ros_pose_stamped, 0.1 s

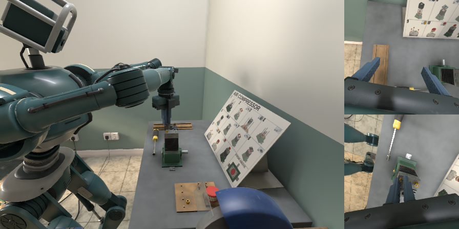R 441 103 176, 0 0 -100, 86 52 0, 9. L 490 309 212, 49 -9 -87, -18 -98 0, 98. Base. Camera 432 -598 497, 4 92 -38, 100 -5 -1
right_pose: {position: {x: 0.4405, y: 0.1025, z: 0.1756}, orientation: {x: -0.491, y: -0.871, z: -0.001, w: 0.002}}
right_gripper: {position: 0.0090}
left_pose: {position: {x: 0.4903, y: 0.3089, z: 0.2122}, orientation: {x: 0.962, y: -0.087, z: 0.258, w: 0.022}}
left_gripper: {position: 0.0985}
base: {forward: 0.0000, left: 0.0000, turn_left: 0.000}

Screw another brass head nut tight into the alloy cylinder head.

right_pose: {position: {x: 0.4408, y: 0.1016, z: 0.1756}, orientation: {x: -0.697, y: -0.717, z: -0.002, w: 0.002}}
right_gripper: {position: 0.0002}
left_pose: {position: {x: 0.4904, y: 0.3085, z: 0.2123}, orientation: {x: 0.962, y: -0.087, z: 0.259, w: 0.022}}
